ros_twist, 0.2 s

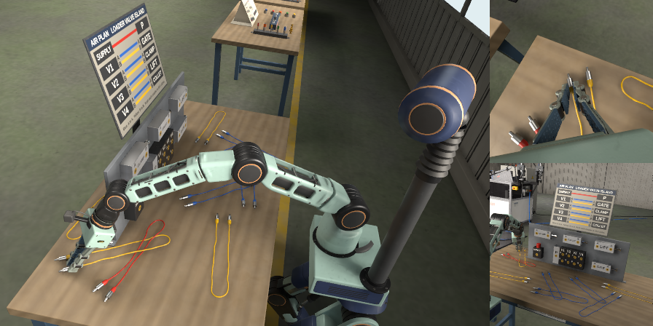R 793 249 25, 46 23 -86, 59 -80 11, 11. Base. Camera 290 886 955, 6 -81 -59, -98 -15 11

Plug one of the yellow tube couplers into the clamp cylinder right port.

twist: {linear: {x: -0.013, y: 0.000, z: 0.119}, angular: {x: 0.00, y: 0.00, z: -0.02}}
gripper: {position: 0.000}
cmd_vel: {linear: {x: 0.000, y: 0.000}, angular: {z: 0.00}}
